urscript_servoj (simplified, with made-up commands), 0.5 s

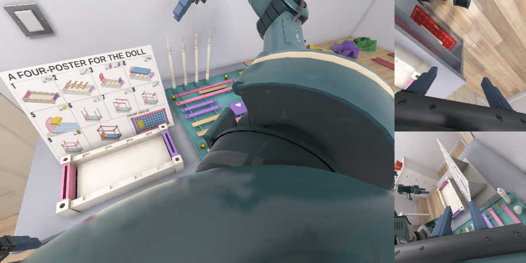R joints 106 76 -81 51 -50 108 -36, 439 -525 347, 29 71 -64, 54 -67 -50, 35. L joints 97 47 -105 130 -104 77 82, 366 151 103, 17 -1 -98, 6 100 0, 91. Torso joints 391. Base. Head -57 51. Camera 70 -64 493, 34 -53 -78, -84 -54 0
right: servoj([1.8542, 1.3277, -1.4161, 0.8873, -0.8728, 1.8780, -0.6217])
right: rq_move(175)
left: servoj([1.6842, 0.8260, -1.8412, 2.2749, -1.8078, 1.3462, 1.4252])
left: rq_move(43)
set_torso([0.391])
set_base([0.000, 0.000, 0.0000])
set_head([-0.9965, 0.8925])

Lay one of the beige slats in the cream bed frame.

right: servoj([1.8542, 1.3270, -1.4161, 0.8888, -0.8727, 1.8772, -0.6203])
left: servoj([1.6840, 0.8281, -1.8416, 2.2755, -1.8093, 1.3450, 1.4242])
set_base([-0.024, -0.026, -0.2133])
set_head([-0.9942, 0.8916])
